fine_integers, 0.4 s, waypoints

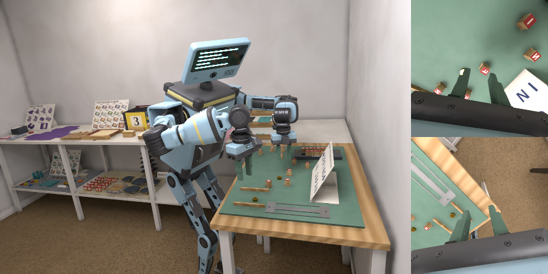R 541 -374 214, 0 1 -100, -14 -99 -1, 36. L 471 75 103, 0 0 -100, 78 63 0, 36. Base. Camera 1053 -1118 633, -64 71 -29, 76 64 -11
54058,-37352,21395,-31286,2200,19,3579,47106,7485,10316,13491,28333,30,3580,0,0,0

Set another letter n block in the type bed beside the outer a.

54036,-37343,21416,-31279,2198,12,3579,46407,-4630,9206,21596,22755,-9,3580,6,4,0
